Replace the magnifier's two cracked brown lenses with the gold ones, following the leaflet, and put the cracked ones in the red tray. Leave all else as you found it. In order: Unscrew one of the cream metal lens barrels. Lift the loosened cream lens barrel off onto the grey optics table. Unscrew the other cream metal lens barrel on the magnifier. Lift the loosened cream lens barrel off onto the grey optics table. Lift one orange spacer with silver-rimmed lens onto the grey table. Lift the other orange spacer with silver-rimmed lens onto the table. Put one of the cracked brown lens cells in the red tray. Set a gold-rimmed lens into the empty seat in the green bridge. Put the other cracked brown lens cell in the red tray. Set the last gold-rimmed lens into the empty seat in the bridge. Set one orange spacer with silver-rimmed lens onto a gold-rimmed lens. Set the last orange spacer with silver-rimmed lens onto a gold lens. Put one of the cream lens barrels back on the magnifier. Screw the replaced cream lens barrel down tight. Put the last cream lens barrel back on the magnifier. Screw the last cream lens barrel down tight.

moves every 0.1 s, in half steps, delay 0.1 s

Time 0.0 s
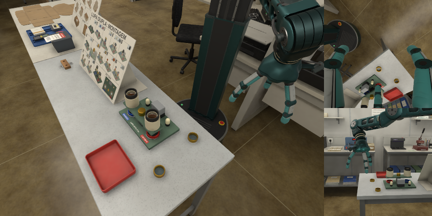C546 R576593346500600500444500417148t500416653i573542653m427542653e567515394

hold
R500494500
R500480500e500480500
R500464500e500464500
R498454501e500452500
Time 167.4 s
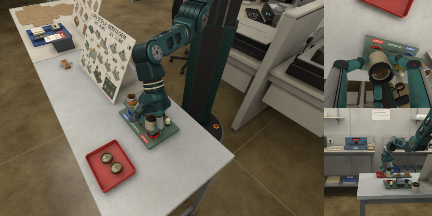C546 R494623350493599516462483591053t500467651i532519652m471517652e528559412

Rt500498500i501501500m499501500
hold
R500500500500500500500t500498500i501501500m498501500
R500500500500490500500t500495500i504502500m495503500
R500500500500476500500t500494501m494503501
R500498500500454500500t500495501
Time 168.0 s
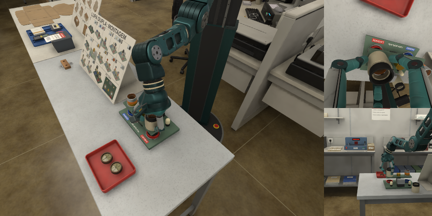C546 R494623350493599515458483589060t500463651i535520652m468519652e527558412

R501498502500432500500
R501500502500412500500t500498500
R501500502500400500500
R501500502500394500500
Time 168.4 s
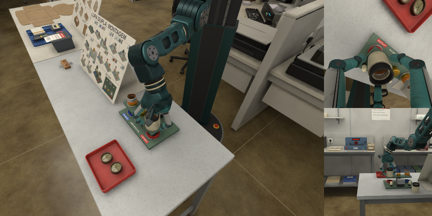C546 R494623350485598509417483553066t500459652i536521652m465520653e524554408

R501500502500392500500
R501498502500392500500
R501498502502394499500
R501500502502394499500
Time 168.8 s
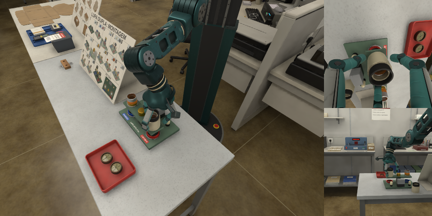C546 R494623351483598495404482477067t500458652i536521652m465520653e522548402

R498500501500394500500
R498500501500392500500
R500498500500392500500
R500498500501394502500
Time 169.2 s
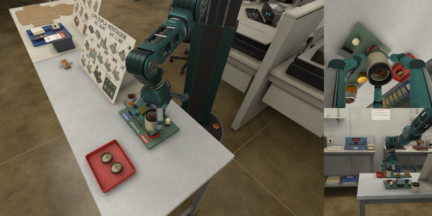C546 R493623351492598484450482415067t500458652i536521652m465520653e523545399

R498500501501394502500
R500500500501392502500
R500500500502392499500
R499500498502398499500
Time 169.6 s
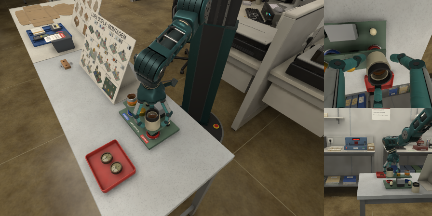C546 R493623351505598483527482405067t500458652i536521652m465520653e527549400

R497500499501404502500
R500496500499420503500
R500488500500438500500
R500466500500458500500
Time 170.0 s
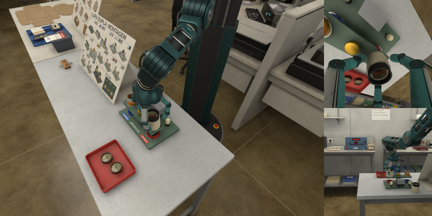C546 R493622351514598490579483442067t500458652i536521652m465520653e530554404

R500446500498474501500
R502440499500488500500
R501442502t500498500i502501500m497502500
R501462513
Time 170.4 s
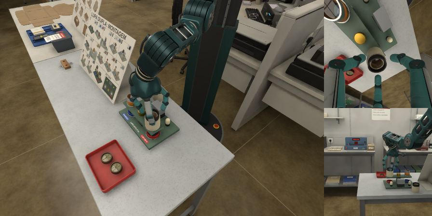C546 R493611351515599493588483456067t500458652i536521652m465520653e531555405

R500488532499502498500
R499504558499502496500
R497510581498504494500
R497516598498504494500
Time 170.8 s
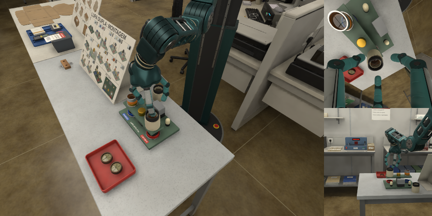C546 R493608360517598492587481455071t500456652i538522652m462522652e532562415

R498520600496504495500
R499532580498504494500
R500542554
R499538526
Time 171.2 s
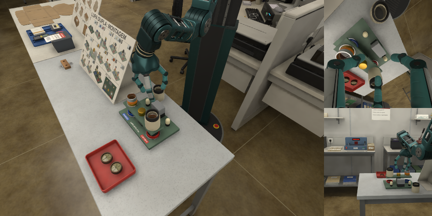C546 R493614379520597489585477453071t500456652i538522652m462522652e536570428

R499528509500500500500
R501514502
hold
hold
